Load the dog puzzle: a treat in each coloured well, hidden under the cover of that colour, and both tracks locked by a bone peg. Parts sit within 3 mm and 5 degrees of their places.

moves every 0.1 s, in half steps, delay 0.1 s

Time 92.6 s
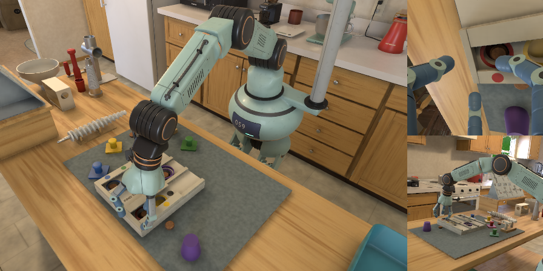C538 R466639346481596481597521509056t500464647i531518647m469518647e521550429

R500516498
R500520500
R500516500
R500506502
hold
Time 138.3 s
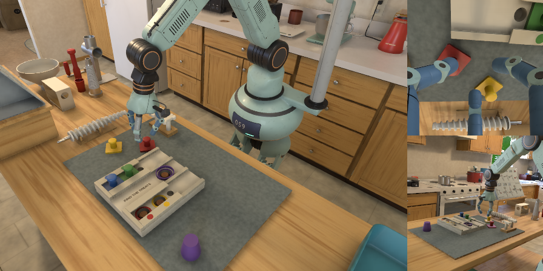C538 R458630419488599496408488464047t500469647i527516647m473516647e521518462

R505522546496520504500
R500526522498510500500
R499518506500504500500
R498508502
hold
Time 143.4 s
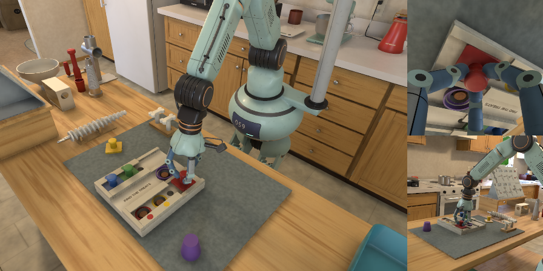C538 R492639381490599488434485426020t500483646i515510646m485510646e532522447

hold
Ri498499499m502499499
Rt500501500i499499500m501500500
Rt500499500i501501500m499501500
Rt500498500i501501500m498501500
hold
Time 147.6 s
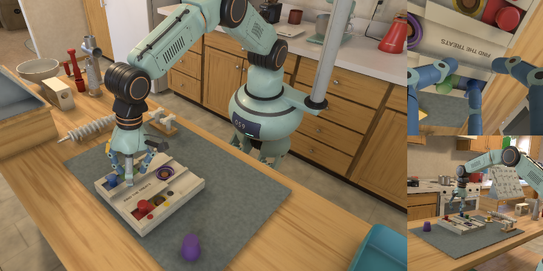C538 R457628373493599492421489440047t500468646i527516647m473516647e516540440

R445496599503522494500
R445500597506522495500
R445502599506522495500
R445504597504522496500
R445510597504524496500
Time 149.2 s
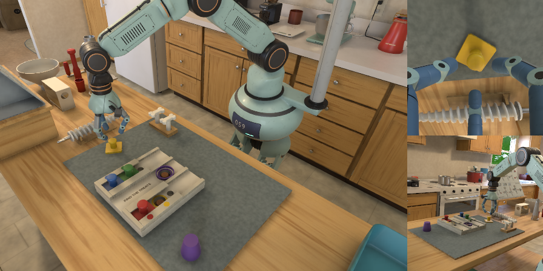C538 R429635425500600500402500479047t500468646i527516647m473516647e500537461

R500548500500498500500t500505500i495497500m505497500
R500538500t500505500i495497500m505497500
R502524500t500504500i495497500m505497500
R502510500t500504500i495497500m505497500
R500504500t500504500i495497500m505497500
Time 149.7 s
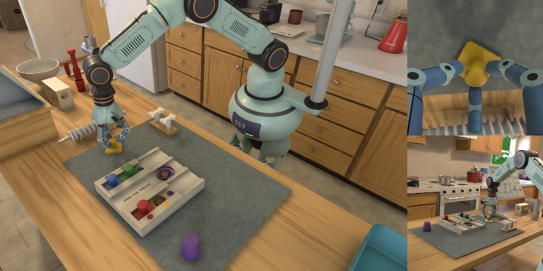C538 R429645425500600500402500479030t500476646i520511647m480512647e497541460

Rt500504501i495497500m505497500
Rt500505500i497498499m503499499
Rt500502499i496497498m504498498
Rt500501498i496498497m504498497
hold
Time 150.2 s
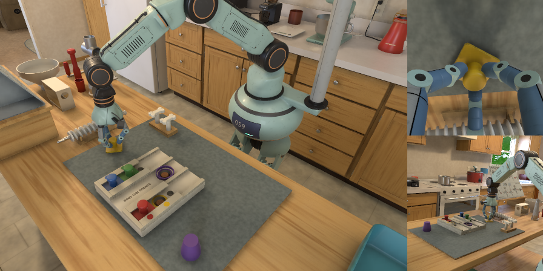C538 R429646425500600500402500479020t500481647i515509647m485509647e497542460

R502496498m503498499
R509480493500498500500i497499499
R522464485500492500500
R543458471502486502500
R563462457502480504500
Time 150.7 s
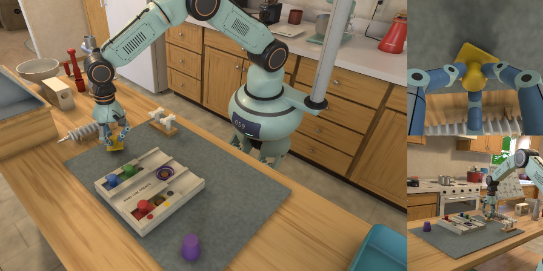C538 R431641423500600500403500476020t500480646i515508646m485508646e500539459

R582466440502476504500
R593470435504476502500
R601474430504476502500
R601478430504476502500
R601484428504476502500
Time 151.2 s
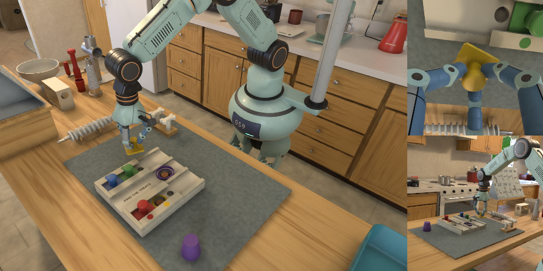C538 R453633407496600503410498456020t500480646i515508646m485508646e514528454

R601488428504476502500
R601492430504476502500
R599498430504476502500
R590504437504476502500
R573510447504478500500
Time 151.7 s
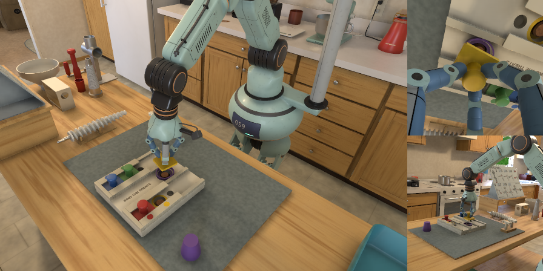C538 R481630388492600506423498436020t500480646i515508646m485508646e528524447

R547520467502486500500i498499499
R524526483500492500500
R509520495
hold
hold
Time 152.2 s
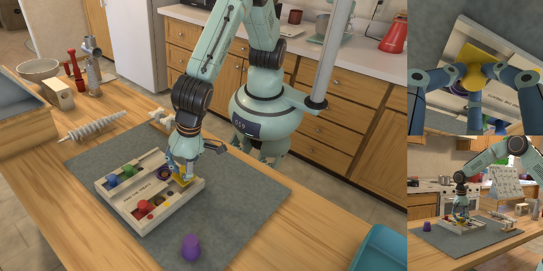C538 R492634380491599507431499427020t500480646i515508646m485508646e532527441

hold
hold
R498512500502500500500
R498526500504502500500
R502522496
R507510493
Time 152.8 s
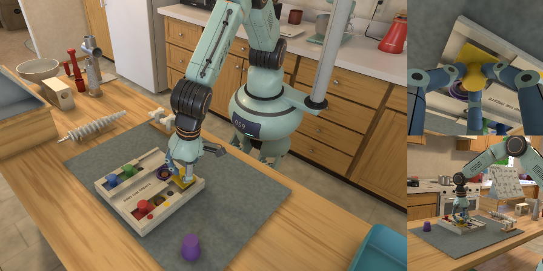C538 R492637380491599508431500428020t500480646i515508646m485508646e531529440

R504506498498500496500
R498506502493500493500m503498498
R494508505489500489500
R493508505486500487500
R494506503491500491500
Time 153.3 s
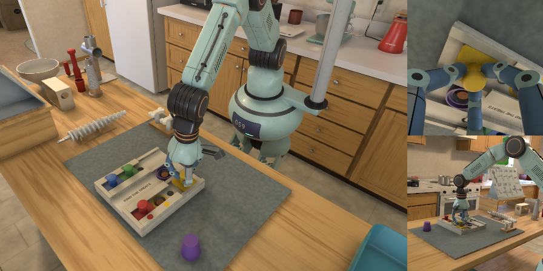C538 R492640379496600504430500428020t500480646i515508646m485508646e529529440

R498502502
hold
hold
Ri498500500m502499500
Rt500501500i499500500m501500500
R500500498t500499500i501500500m499500500
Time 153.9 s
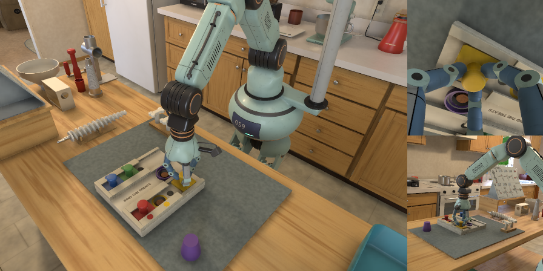C538 R492640380500600500430500428020t500480646i515508646m485508646e528529442

R495500493t500498500i502501500m499501500
R488502487
R484502482
R477500474
R472500469
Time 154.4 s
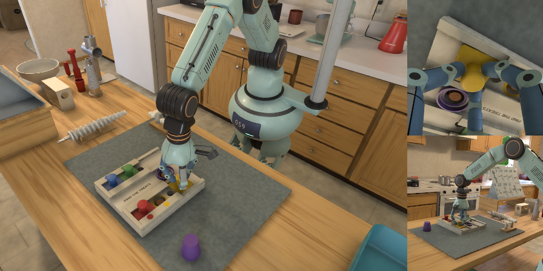C538 R489640377500600500430500428023t500478646i517509646m484509646e527531440

R468500463t500501500i502501500m498501500
R465500460
R465500462i501501500
R470500465
R475502473m499500500
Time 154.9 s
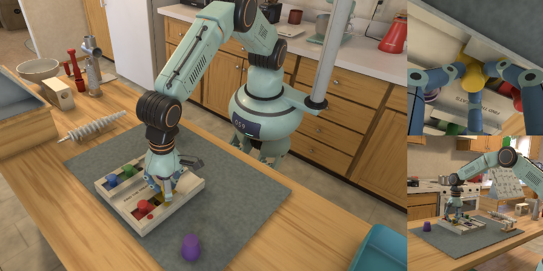C538 R480640367500600500430501428025t500479646i518510646m483510646e522541434

R482502480
R486500485
Ri501500500
hold
R500500500
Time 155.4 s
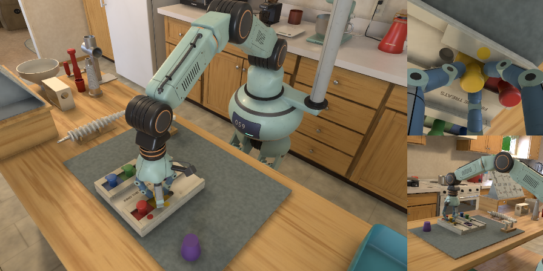C538 R476640363500600500430500428026t500479646i518510646m482510646e520547431

hold
Rt500496500i503502500m496502500
hold
Rm497502500
Ri502501500
Ri501501500m499501500
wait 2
R502480498500502500500t500487500i511507500m489507500
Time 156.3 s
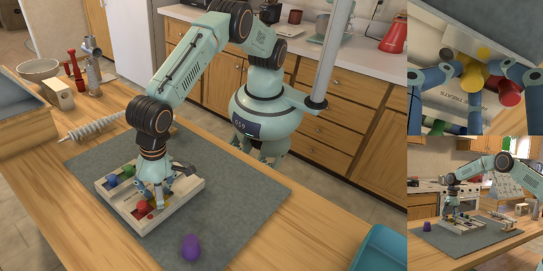C538 R476641363500600500430500428035t500475646i522512646m478512646e520547431

R507460491498506500500t500485500i513508500m487508500
R519458476496520500500t500488500
R536468460494534501500m495503500
R552478442492544501500
R560480429490552501500
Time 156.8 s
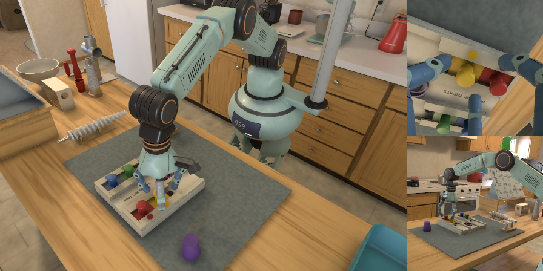C538 R480633357500600498421498439064t500460646i534520646m466520646e523545431

R566486422490554499500
R566490422488552497500
R553498436490546497500
R541506451492538499500
R525518469494526499500
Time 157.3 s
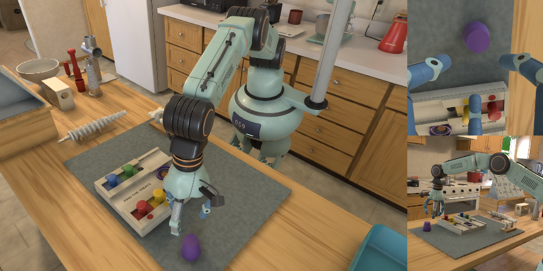C538 R496629337497599490402495483065t500460646i535520646m465520646e531550423

R510524483496514498500
R503518492
R500506498498500500500
hold
hold
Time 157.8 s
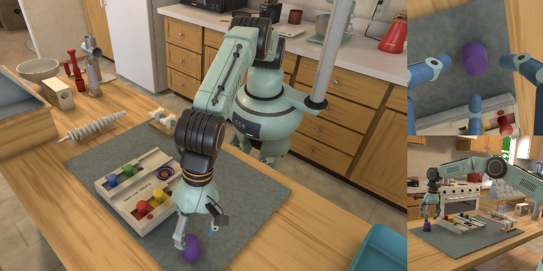C538 R500633332496599487400495496065t500460646i535520646m465520646e533554420

R498522500t500504500i496498500m504498500
R496544498
R496548498t500504500i496498500m504498500
R498538496t500504500i496498500m504498500
R500524498t500504500i496498500m504498500
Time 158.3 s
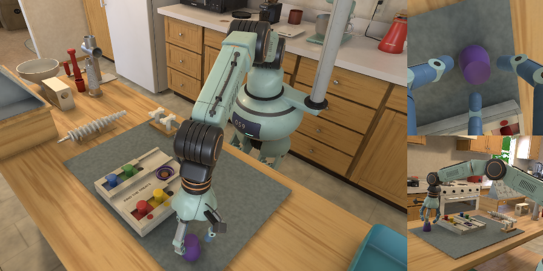C538 R499641332496599487400495496057t500463646i532518646m469518646e532557419

R500512498t500504500i496498500m504498500
Rt500504500i496498500m504498500
R500500500t500504500i496498500m504498500
Rt500504500i496497500m504498500
Rt500504500i496497500m504498500
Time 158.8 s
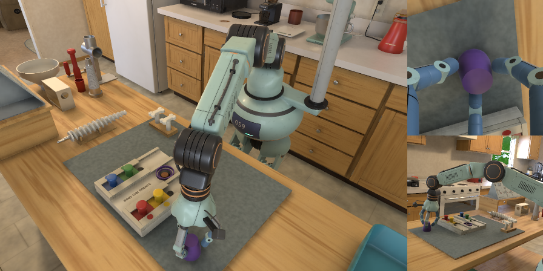C538 R499644332496599487400495496043t500470646i525515646m475515646e532559419

Rt500504500i496497500m503498500
Rt500504500i496498500m503498500
R500498502500502500500t500499500i499500500m500499500
R497480508500506500500t500503499i496497498m504497498
R492458519502510498500i494496498m506497498
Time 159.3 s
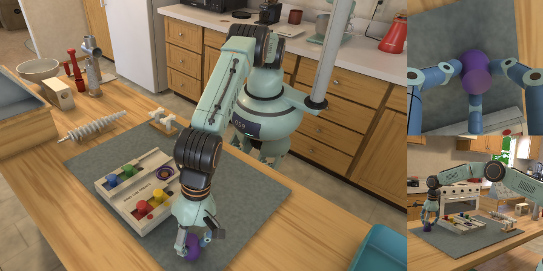C538 R499643332495599487400495497037t500473647i523514647m477513647e532557419

R483448542504520496500t500504499i495497498m505498498
R473446567503530494500i496498499m504498499
R466448590505536493500
R460450605505538491500
R454456612507540491500i496497498
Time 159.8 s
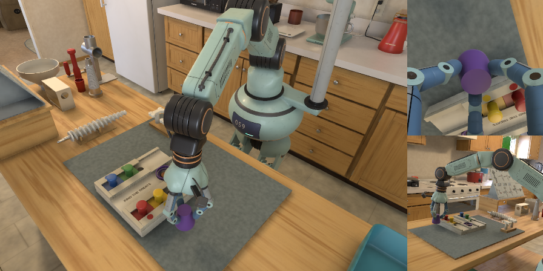C538 R494631347497599490402499518036t500474646i522513647m478513646e530542428

R455466616507540493500t500504499i495496498m505497498
R453480618507540493500
R453492618509542493500i495497498
R459512603509540495500
R469530578508534497500
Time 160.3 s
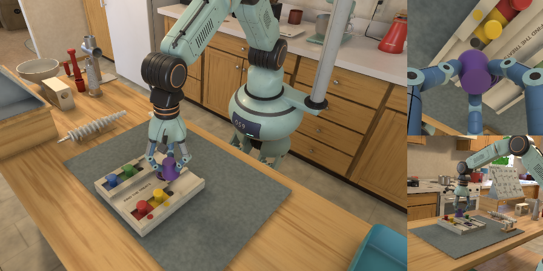C538 R482623378501600496416503554035t500474647i522512646m479512646e527525446

R481540546506522497500
R492540519504510498500t500503499i497498499m503498499
R497526506
hold
R500500500500500502500
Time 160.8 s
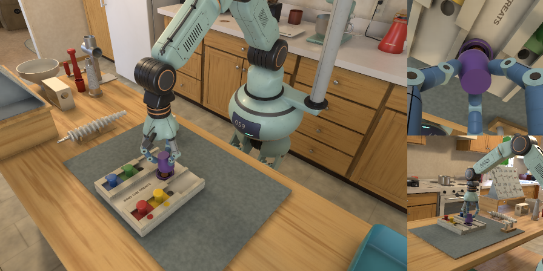C538 R478632390503600499427503568035t500474647i522513647m478513646e523525449

hold
hold
R500502496502500498500
R499506494
R498514496502500498500
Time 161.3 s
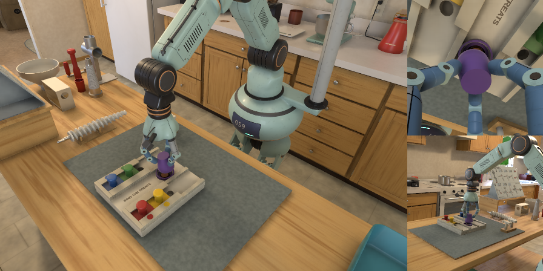C538 R477632390503600500427502568035t500474647i522513647m478513646e523526449

R498518498502500496500
R496514498
R494508497
R494504497
R494502497498500502500
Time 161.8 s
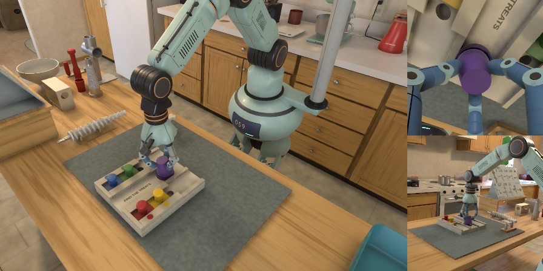C538 R476635389505600501427503568035t500474647i522513647m478513646e521529446

R500504498495500509500
R506506503492500515500
R511508507490500521500
R513506507488500521500
R508504503491500513500
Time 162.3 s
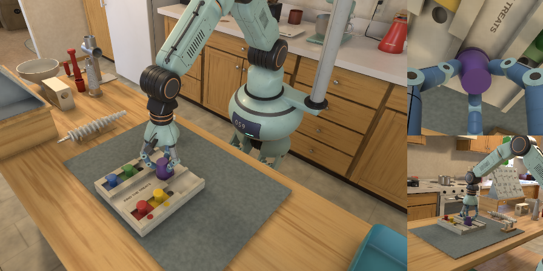C538 R477637389493600495427498568036t500474647i522513647m478512646e526524450

hold
hold
Ri497498499m503499499
Rt500501500i499499500m501500500
Rt500499500i501501500m499500500
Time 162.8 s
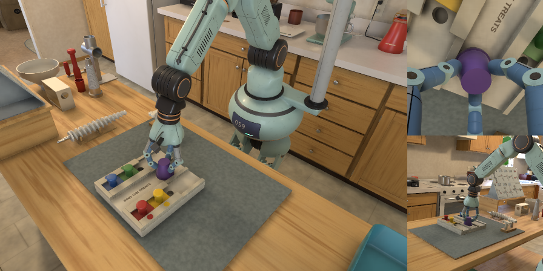C538 R478637390489599492427497568036t500474647i522513647m478513646e526523450

Rt500497500i503502500m497501500
Rt500495500i505503500m495502500
Rt500493500i507504500m492505500
Rm494504500
hold
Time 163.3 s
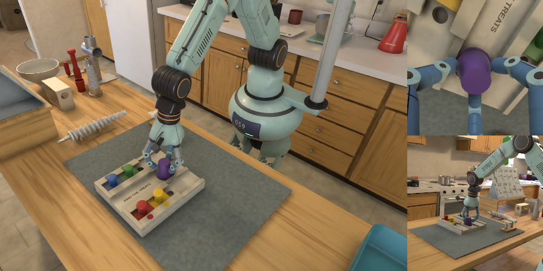C538 R478637390489599492427497568047t500468647i527516647m473515647e526523450

hold
hold
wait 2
R500476504502496500500t500503499i497498499m503499499
R499448508504494498500t500504499i495497499m505497499
R496428521504490498500t500502500i498499500m502499500
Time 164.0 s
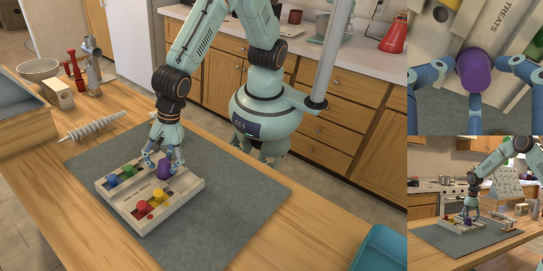C538 R478634390489599493426497567051t500467646i529517646m471517646e528521452

R492418537507484495500t500503499i497498499m503498499
R485422566511478491500t500501500i498499500m501499500
R480432593511474491500t500502499i496498499m503498499
R477458613511472491500t500501500i499499500m501499500
R476488622513472488500t500499501i502501501m498501501
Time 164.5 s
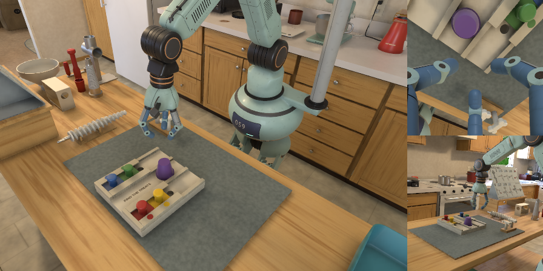C538 R475614407496600499414498551043t500470646i525514646m475515645e531512465

R476514626513472486500
R477530619511472487500m498501501
R480538603511474489500
R485542582509478491500
R492544555507484493500
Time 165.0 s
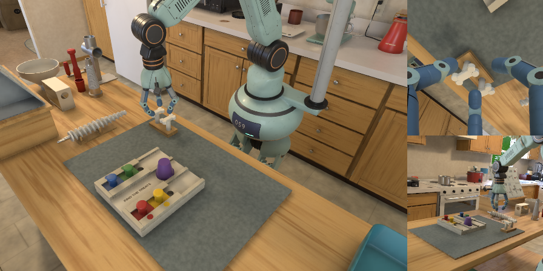C538 R469619438507599508404505528047t500468647i527515647m473516647e527511472

R497538530504492496500
R499524512
hold
hold
hold
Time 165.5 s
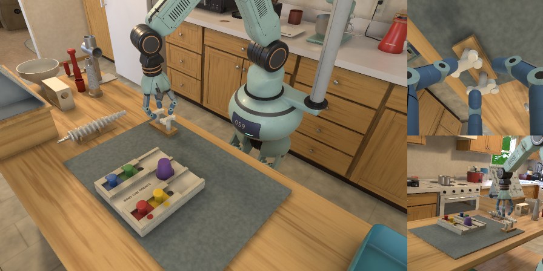C538 R469626444510599510403507523047t500468647i527515647m473516647e525513472

R506520503500498500500t500505500i496498500m504498500
R511540507
R509546507t500505500i495498500m504498500
R505540506t500505500i496498500m504498500
R502524504500500502500t500505500i496497500m504498500
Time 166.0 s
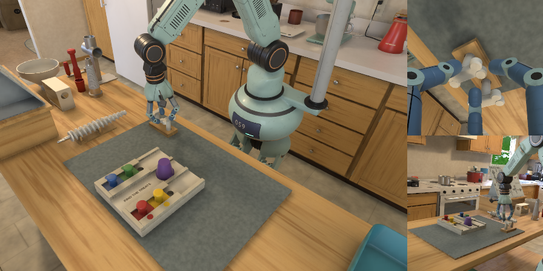C538 R471634446510599510403507522037t500474647i523513647m476514647e523514470

R500510502t500505500i496497500m504497500
R500502500t500505500i496497500m504497500
Rt500505500i495498500m504497500
Rt500505500i495498500m505498500
Rt500505500i495497500m505498500
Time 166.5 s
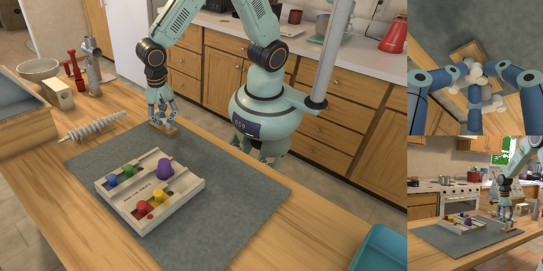C538 R471636446509599510403506522022t500482647i516510647m483510647e521515470

Rt500501499i498499499m502499499
Rt500504498i494496497m505496497
R500498500i494496496
R502478498t500505498
R503458494500496500500
R507456475500482500500i496497498
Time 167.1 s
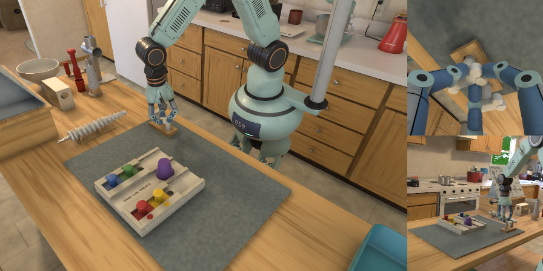C538 R471634446509599510403506522019t500483647i515509646m484509647e522514470

R511464452498466500500
R514466432496454500500
R519462415496448500500
R523464405496446500500
R525466399496446500500
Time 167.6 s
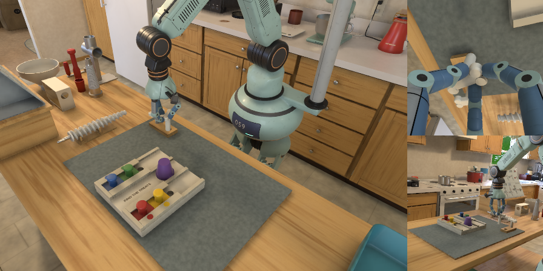C538 R474622429504599510402506484019t500483647i515509646m484509646e529512467

R524468397498446500500
R524470395498446500500
R526476392498444500500
R526482394498446500500
R526488392500446500500
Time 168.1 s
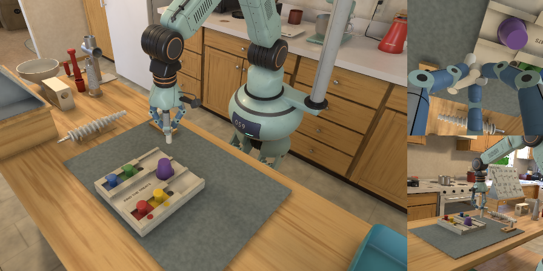C538 R480615403499600510420505440019t500483647i515509646m484509646e531516458

R524496397500446500500
R523508403500446502500
R520518411500448502500
R516530430500452502500
R510540450500460502500
